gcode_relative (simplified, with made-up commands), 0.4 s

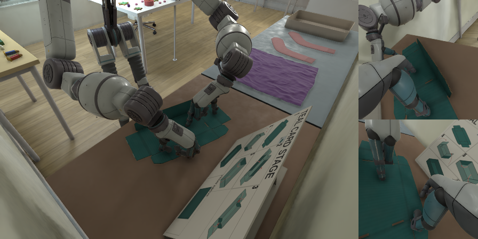R 795 -137 3, -7 -7 -99, 71 70 -10, 26, tips 24 26 134, 25 91 136, 8 54 93. L 707 49 17, 1 2 -100, 5 100 2, 80, tips 22 8 152, 21 -130 152, 9 -54 93. Base. Camera 1136 -378 596, -57 41 -71, 57 82 2

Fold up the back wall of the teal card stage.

T1 G91 G1 X-12.0 Y1.3 Z-0.7 A0.0 B0.0 C0.0 S26.6
T2 G91 G1 X0.0 Y0.0 Z0.0 A0.0 B0.0 C0.0 S65.5
